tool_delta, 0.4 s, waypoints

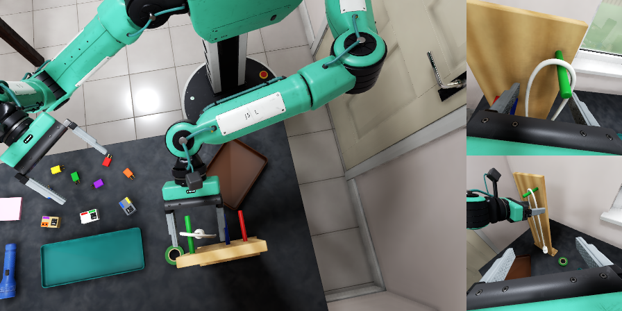R -301 610 115, 72 45 -52, -57 -4 -82, 110. L -73 676 -6, 11 41 -90, -99 0 -12, 86. Camera 1092, 0 97 24, 100 0 0

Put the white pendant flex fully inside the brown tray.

R500500500500500500500 L501500499500500500460
